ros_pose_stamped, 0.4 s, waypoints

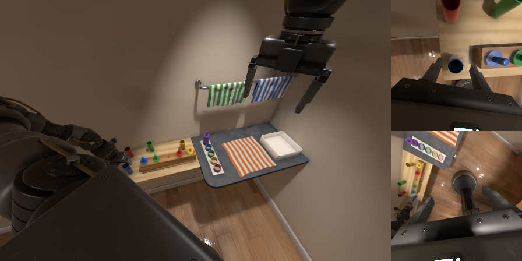R 454 56 618, 0 0 -100, 0 -100 0, 110. L 230 638 107, 22 15 -96, 57 -82 0, 62. Base. Head 35 44. Camera 118 47 781, 60 41 -69, 57 -82 0
right_pose: {position: {x: 0.4536, y: 0.0561, z: 0.6180}, orientation: {x: 1.000, y: 0.000, z: 0.000, w: 0.000}}
right_gripper: {position: 0.1100}
left_pose: {position: {x: 0.2300, y: 0.6379, z: 0.1073}, orientation: {x: -0.946, y: -0.295, z: -0.128, w: 0.038}}
left_gripper: {position: 0.0624}
base: {forward: 0.0000, left: 0.0000, turn_left: 0.000}
head: {pan: 0.603, tilt: 0.761}

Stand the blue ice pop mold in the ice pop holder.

right_pose: {position: {x: 0.4531, y: 0.0560, z: 0.6178}, orientation: {x: 1.000, y: 0.000, z: 0.000, w: 0.000}}
left_pose: {position: {x: 0.2304, y: 0.6378, z: 0.0765}, orientation: {x: -0.947, y: -0.290, z: -0.130, w: 0.039}}
left_gripper: {position: 0.0584}
